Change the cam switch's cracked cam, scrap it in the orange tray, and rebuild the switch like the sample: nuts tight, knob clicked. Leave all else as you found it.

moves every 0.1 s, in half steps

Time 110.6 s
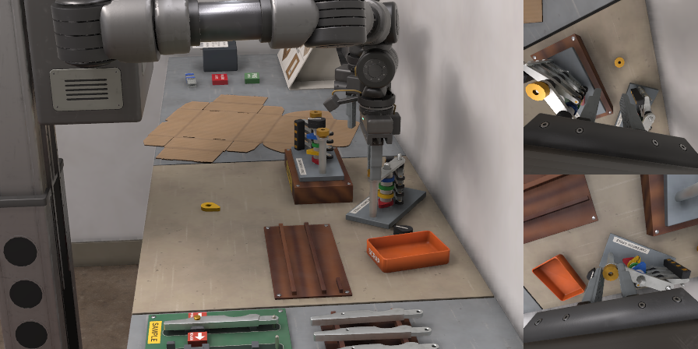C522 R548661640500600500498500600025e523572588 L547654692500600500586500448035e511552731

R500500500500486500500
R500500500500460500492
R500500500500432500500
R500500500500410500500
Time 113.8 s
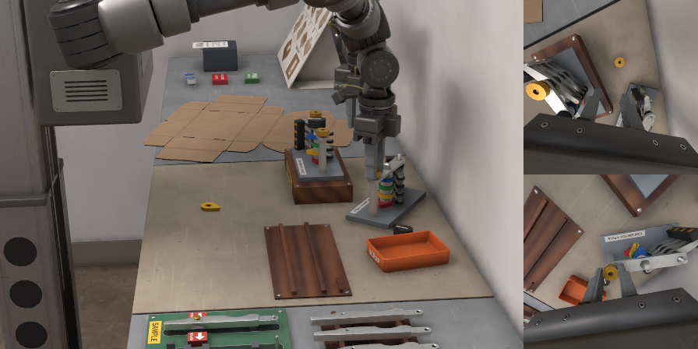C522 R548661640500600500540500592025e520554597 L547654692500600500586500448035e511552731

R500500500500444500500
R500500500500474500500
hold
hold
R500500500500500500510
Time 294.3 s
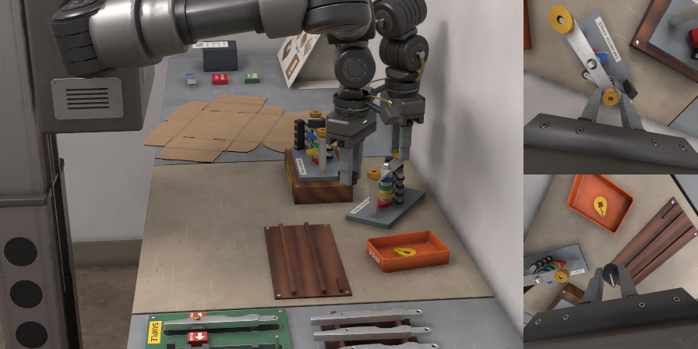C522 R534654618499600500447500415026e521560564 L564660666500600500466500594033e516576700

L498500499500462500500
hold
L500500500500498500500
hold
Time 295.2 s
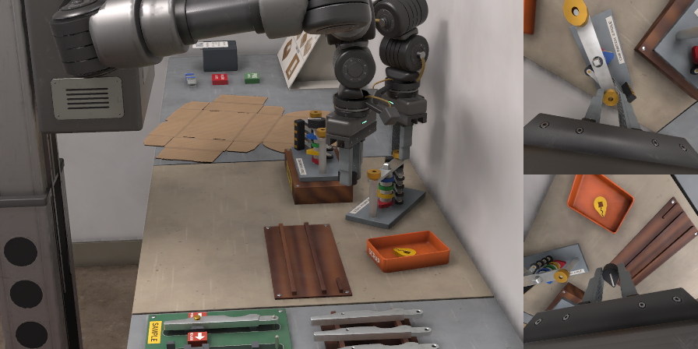C522 R534654618499600500447500415026e521560564 L564660666500600500456500590026e516577699

L500500500500504500500
L500498500498526499500
L500498500498552499492e500480504
L500500500500578500500
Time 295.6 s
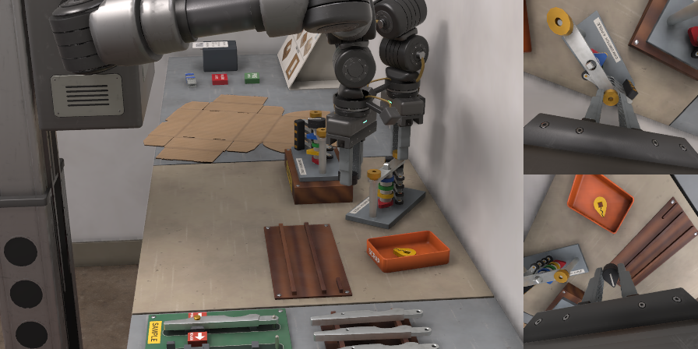C522 R534654618499600500447500415026e521560564 L564660666500600500481500598026e516575700

L500500500500596500500
L500500500500606500500e499474502
L500500500500608500500
L500500500500606500500
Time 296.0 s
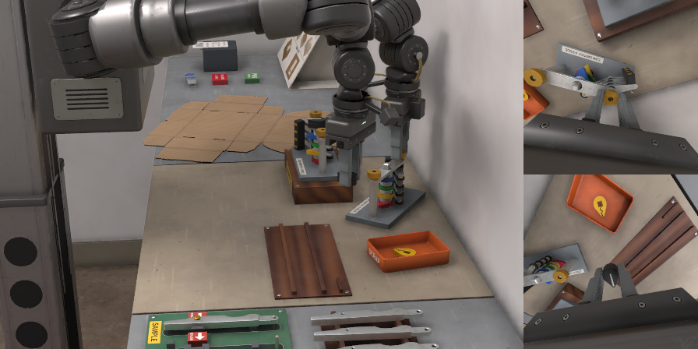C522 R534654618500600500447500415026e521560564 L564660666500600500555500583026e516570699

L500500500500606500500
L500500500500606500500
L500500500500606500500e499490497
L500500500500606500500
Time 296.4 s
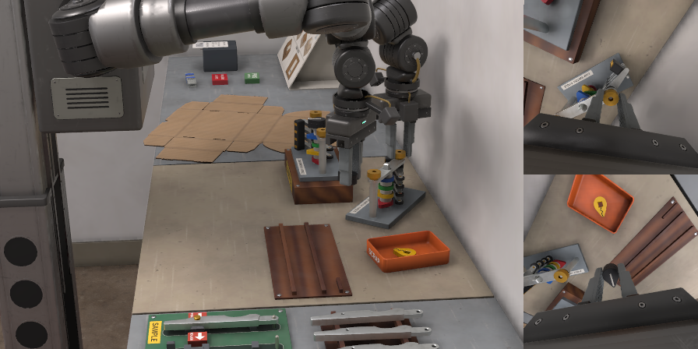C522 R534654618499600500447500415026e521560564 L564660666500600500598500520026e515567699

L500500500500606500500e499498497
L500500500500606500500e500504500
L500500500500604500500e500506500
L500500500500588500500
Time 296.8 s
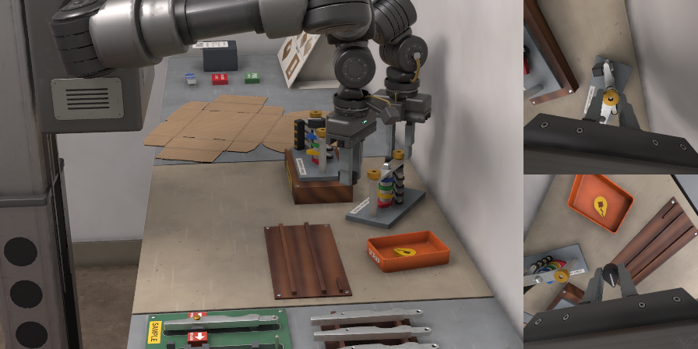C522 R534654618499600500447500415026e521560564 L564661666500600500585500447026e515566699

L500500500500570500500e501504498
L500500500502540501500
hold
hold
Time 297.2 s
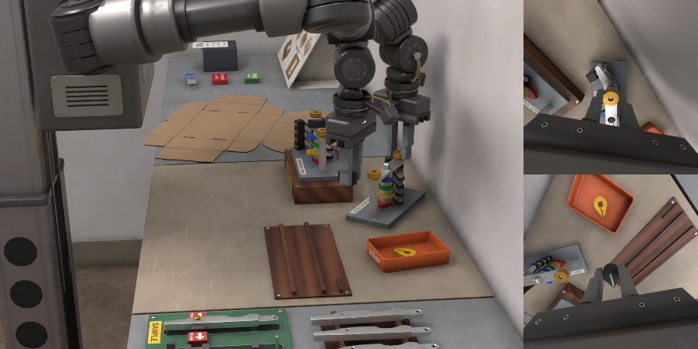C522 R534654618500600500447500415026e521560564 L564661666500600500569500428026e516567699

hold
L500498500500500500510
L500498500500500500508
hold
hold
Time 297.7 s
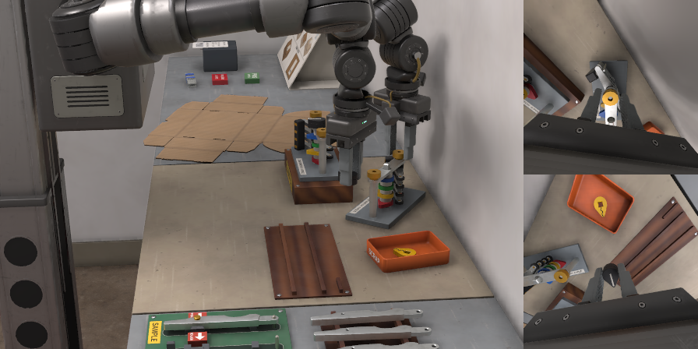C522 R534654618499600500447500415026e521560564 L564660666500600500569500428034e516566699

L498500499500496500500
L498500499500474500500
L500500500500448500500
L501500503500420500500
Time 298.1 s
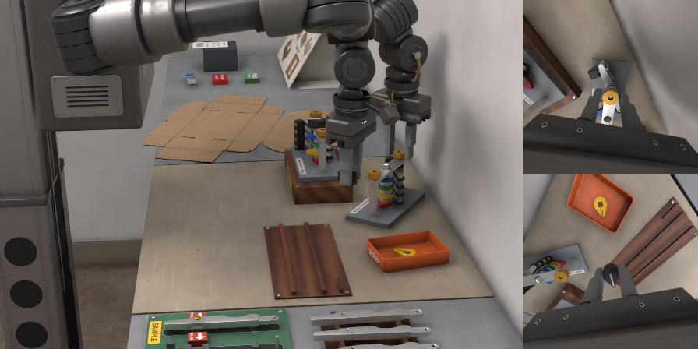C522 R534654618500600500447500415026e521560564 L564660665501600500582500443034e516568699

L499500502500404500500
L499500502500394500500
L498500499499394502500e500518500
L500500500499394502500e499508497
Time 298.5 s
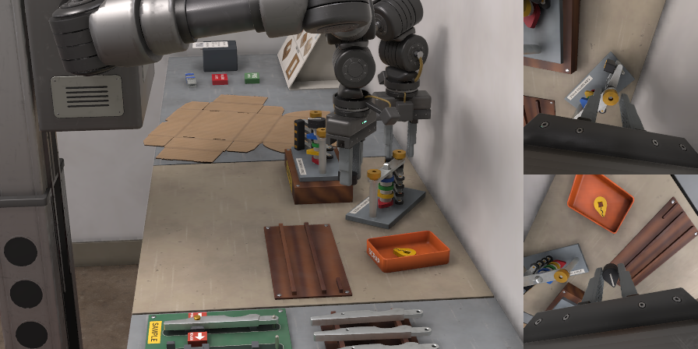C522 R534654618500600500447500415026e521560564 L564660666500600500599500513034e516572700

L500500500500394500500e499502497
L500498500500394500500e501498498
L497500501500392500500e501498503
L497504501500394500500e500502500
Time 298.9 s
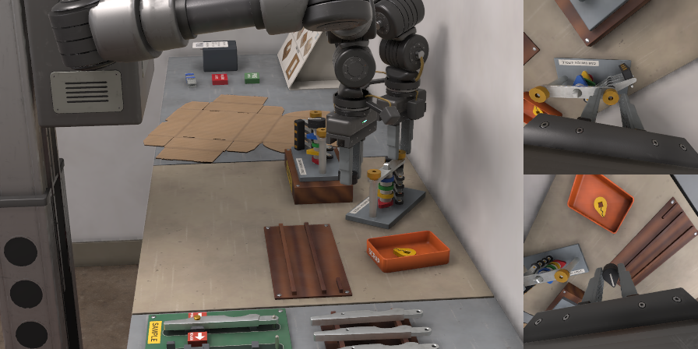C522 R534654618500600500447500415026e521559564 L564660666500600500560500580034e516573700

Re498504499 L500500500500394500500e500502500
L503496499500394500500
L498502499500396500500
L500496500500412500500
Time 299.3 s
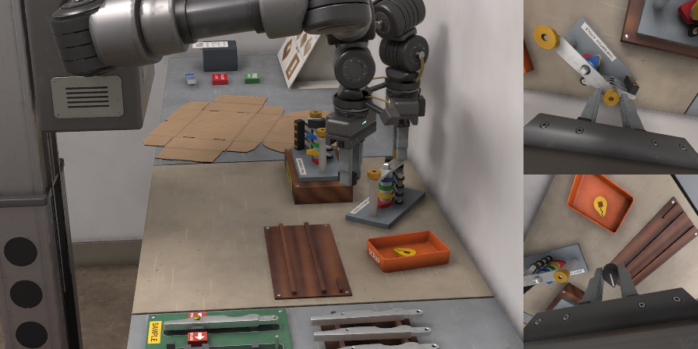C522 R534654618500600500447500415026e521560564 L564660665500600500488500599034e516575700

L499500502500430500500
L500500500500462500500
L500500500500486500500
hold
